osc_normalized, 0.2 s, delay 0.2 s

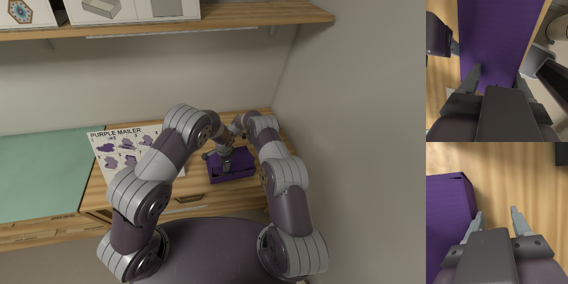R 587 -32 63, 7 44 -89, 96 22 19, 59. L 437 -55 122, 10 -6 -99, -97 -23 -9, 70. Base. Head 0 52. Camera 17 -1 823, 61 0 -79, 0 -100 0

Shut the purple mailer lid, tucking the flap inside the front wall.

[0.000, 0.000, 0.000, 0.000, 0.000, 0.000, -0.28, -0.031, -0.009, -0.043, 0.021, 0.040, -0.002, -0.71, 0.000, 0.000, 0.000, 0.000, 0.000]
